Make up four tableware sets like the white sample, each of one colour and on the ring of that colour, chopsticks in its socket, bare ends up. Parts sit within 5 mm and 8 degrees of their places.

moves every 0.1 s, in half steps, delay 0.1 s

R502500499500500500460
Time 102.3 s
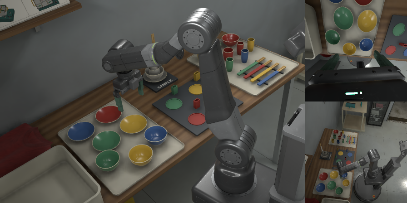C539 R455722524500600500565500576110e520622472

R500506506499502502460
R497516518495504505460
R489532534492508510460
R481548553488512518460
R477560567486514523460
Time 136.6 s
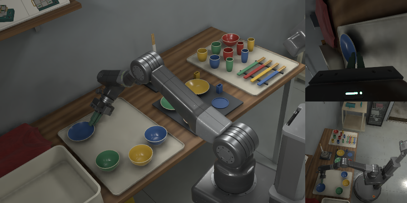C539 R396783560440562450548578540005e476687531

R502500499
R502486499
R504472499
R515460500503504497500
R529454500502508499500
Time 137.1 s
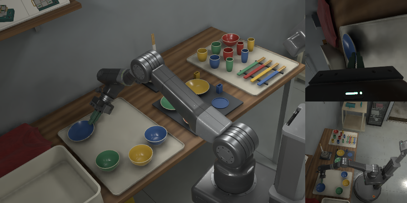C539 R396779560440563451549577540003e477682529

R559460502499514502500
R585476506499520504500
R602486507501526504500
R605490506501528504500
R607490506499528502500
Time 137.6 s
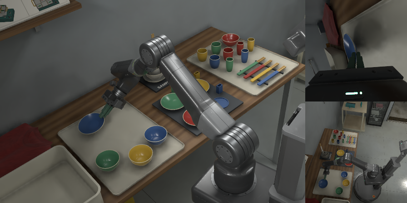C539 R416772562431562463553579531003e492664529

R608492508499528502500
R606492508501528504500
R605490506501528504500
R605490506499530502500
R608490508499530502500
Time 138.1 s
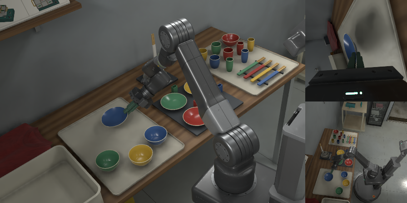C539 R445770564421559484557580516003e511652529

R608492508501530504500
R608492508501530504500
R606492508501532504500
R608490508501532504500
R608490508499532504500
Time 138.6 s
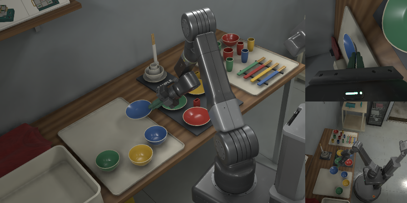C539 R474768567418557508557582499003e530645529

R608490508499530504500
R608492508501530504500
R610492507501532504500
R610490507501532504500
R610490507501530502500
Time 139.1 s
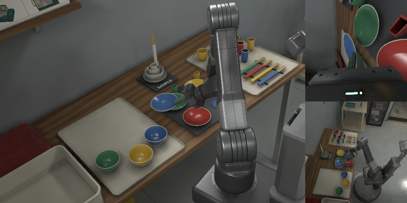C539 R504766569422554532551584483003e551642527

R610492507501530502500
R610492507501530504500
R610492507501530504500
R610492507499528504500
R612494506501528504500
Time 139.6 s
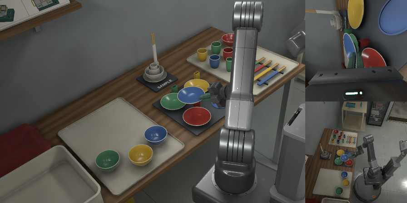C539 R535764571432551553542586470003e570641521

R610502507501528502500
R597518506501524502500
R578532505501520502500
R548538501
R518534499500504500500
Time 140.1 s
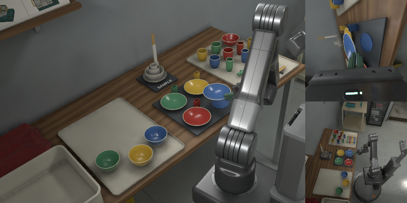C539 R561768573444549567532587462003e586647521

R502520499
hold
hold
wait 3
R496500499
hold
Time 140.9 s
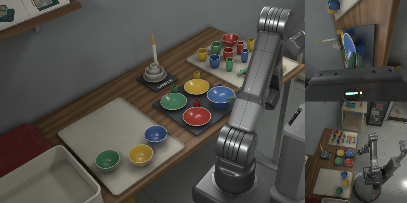C539 R562772573445550567532587462003e587649523

hold
hold
R498510499
R498522499
R498530501
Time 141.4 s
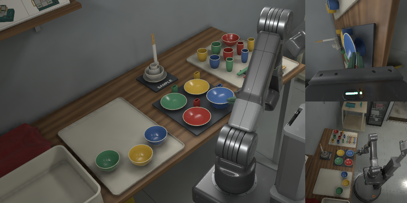C539 R561775573445550567532587462003e589651525

R499532498
R499526498
R499516498
R498508499
hold
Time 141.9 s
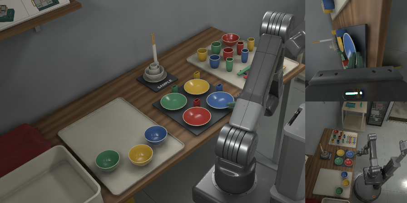C539 R561781573444549567532587462003e592657529

hold
R500498500500500500500
R500498500500500500510
hold
R498500499
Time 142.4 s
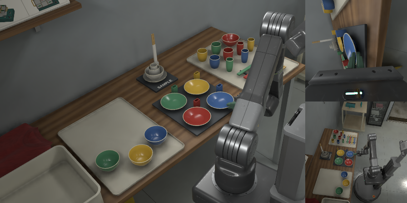C539 R561781573444549567531587462013e592657529

hold
R499498496
R509490487
R518480476
R529458461499498498500
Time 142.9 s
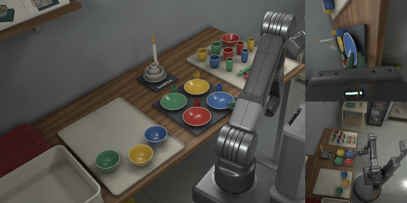C539 R564778570444549567532587462013e593655526

R530436452498496494540
R514416455495492491540
R488406466494490487540
R458408476493488483540
R436418478491486484540
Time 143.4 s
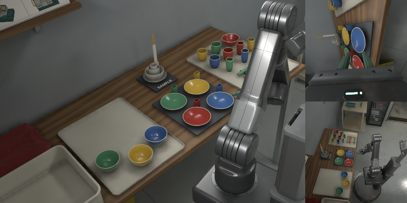C539 R564757561445557561542582461057e578633504

R419434479491486484540
R408448476491486484532
R399462472493486483500
R398476468493486483500
R397488464491486484500
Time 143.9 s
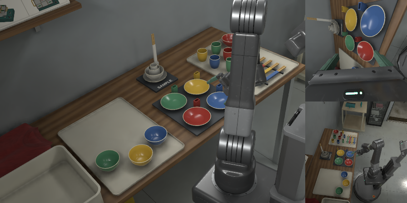C539 R539744554448570549560571462110e552621483

R398494462491486482500
R404500460493486483500
R411506462494486485500
R420510466492488488500
R429508470492490488500
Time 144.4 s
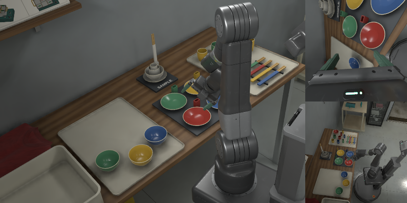C539 R514745544454581537574558466110e543619471

R436510470495490489500
R440512471495490489500
R444514472495492491500
R447512473495492491500
R449512473495492491500
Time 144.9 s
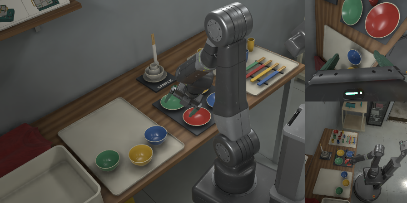C539 R498748537460587530582548470110e538619471

R449514473495494491500
R446516471493492491500
R442516470493492489500
R435518466494490487500
R425520461494488487500
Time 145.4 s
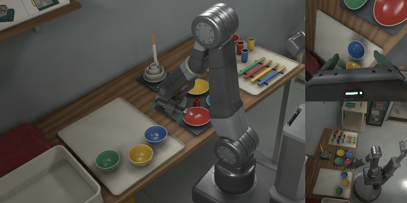C539 R483753529468592522589537475110e527620474

R415524455492488486500
R410526452491486484500
R408526451491486484500
R408526451491486484500
R408526451491486484500
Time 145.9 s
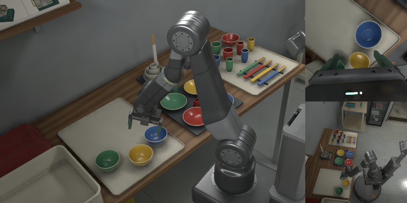C539 R458760516481597512596521484110e508626475

R406524453491486484500
R406524453491486484500
R408524453492486486500
R413524454492488486500
R420522458492490488500
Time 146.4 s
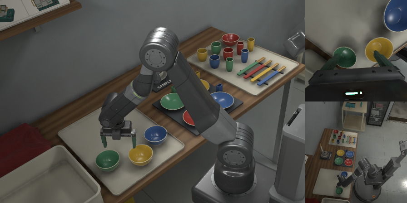C539 R430768502497600503600503496110e487637473

R439516467493492491500
R461508480496494495500
R483502490
hold
hold
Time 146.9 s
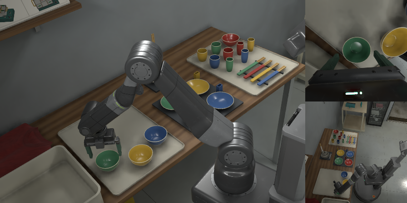C539 R423770498500600500600500500110e479643471

hold
hold
R504498501
R507498502
hold
hold
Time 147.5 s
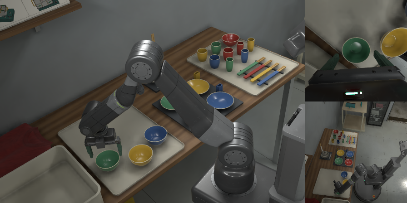C539 R423770499500600500600500500110e479642471

hold
R502518501
R504536501
R504544501
R502538499
R502522499
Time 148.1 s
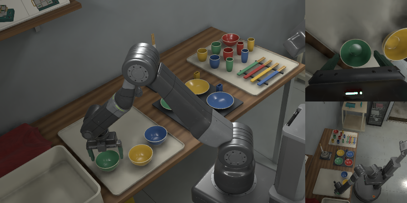C539 R423777499500600500600500500110e474647472

hold
hold
R502498499500500500482
hold
hold
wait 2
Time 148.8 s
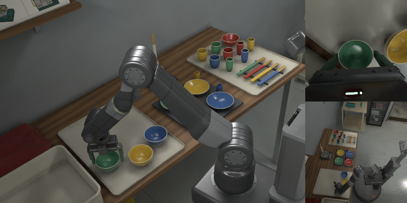C539 R423779499500600500600500500106e473647472

hold
R502496501
R502482501
R502464501
R510442508
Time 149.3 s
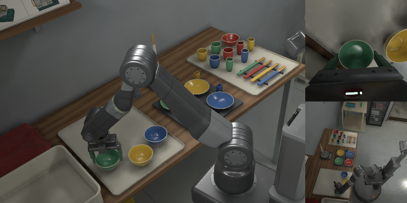C539 R423774499500600500600500500101e476645472

R518426520
R537432544
R553450564
R564470576
R567482579
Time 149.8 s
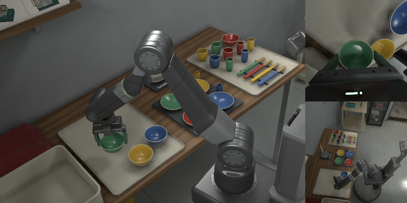C539 R436761514500600500600500500101e489636477

R568490581
R568498581
R568502581
R568502581
R568502581
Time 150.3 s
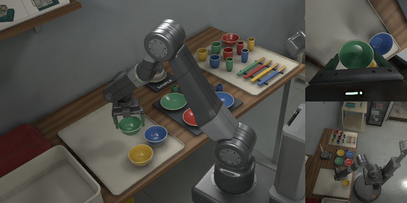C539 R454761536500600500600500500101e496635488

R568502581
R568504581
R568504581
R568504581
R568504581
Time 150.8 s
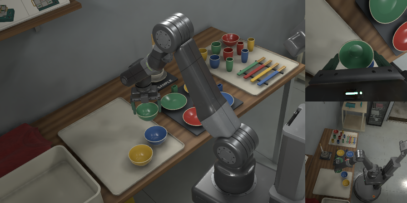C539 R470762556500600500600500500101e503637501

R568504581
R566502581
R567502579
R567504579
R562508574
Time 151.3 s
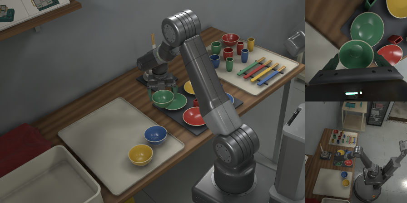C539 R489763579500600500600500500101e510641515

R555514566
R537520544
R518522522
R506514507
hold
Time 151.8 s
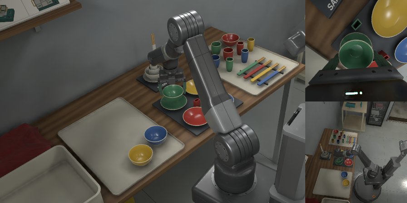C539 R497769590500600500600500500101e513646524

hold
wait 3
R498498494
hold
hold
hold
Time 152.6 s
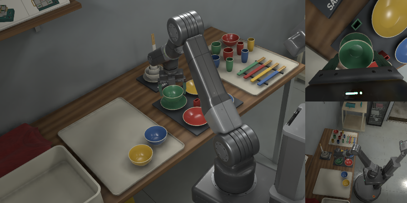C539 R497769589500600500600500500101e513646523

R499514496
R498530494
R499532496
R499522498
R501512498
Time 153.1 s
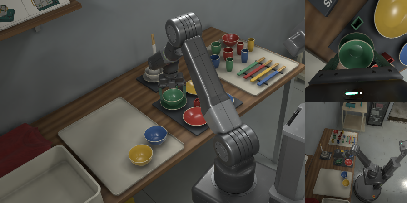C539 R497775589500600500600500500101e511649526

hold
hold
hold
R499498498501500502510
hold
hold
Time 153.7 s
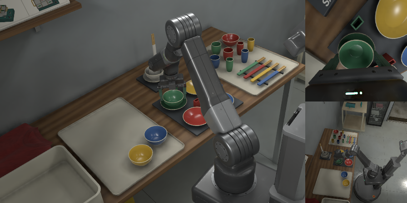C539 R497776589499600500600501500101e511650526

hold
hold
hold
R501490498
R501476498
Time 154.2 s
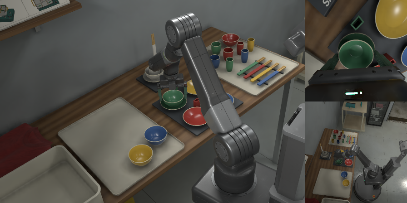C539 R497775589499600500600501500110e511649526

R497464490
R492458477
R483464455
R473482426
R466496408
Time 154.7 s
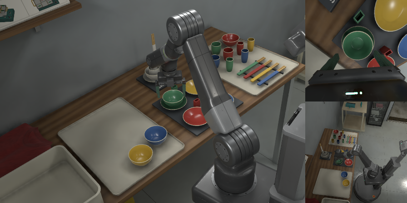C539 R492767577500600501600500500110e512642517

R462502400
R462504400
R462504400
R464504400
R464504400
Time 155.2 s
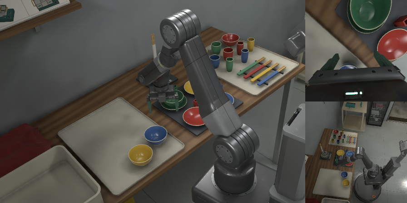C539 R483768553500600501600500500110e507635502

R465504402
R464504408
R472504423
R481502445
R490500470498500501500
